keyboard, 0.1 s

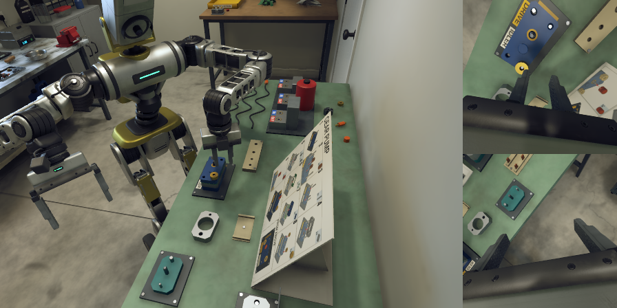R -371 494 414, 29 88 -37, -80 0 -60, 110. L -61 587 664, 0 100 1, 98 0 18, 33. Base. Camera 1558, -4 65 76, 100 6 0

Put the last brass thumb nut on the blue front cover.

L> d23 r5 w12 i1 q7 j1
